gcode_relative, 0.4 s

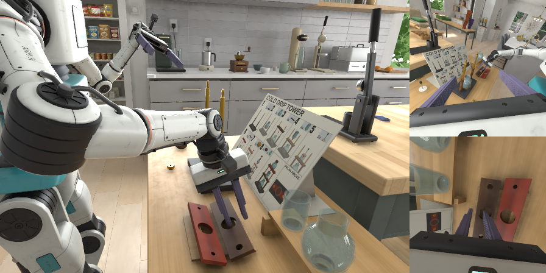R 484 -336 43, 33 -4 -94, -94 9 -33, 32. L 404 176 387, 26 -89 -37, -83 -41 39, 128. Base. Camera 245 -810 448, 29 89 -35, 95 -30 3

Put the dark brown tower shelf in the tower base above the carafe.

T1 G91 G1 X1.3 Y0.0 Z-4.4 A0.0 B0.0 C0.0 S0.0
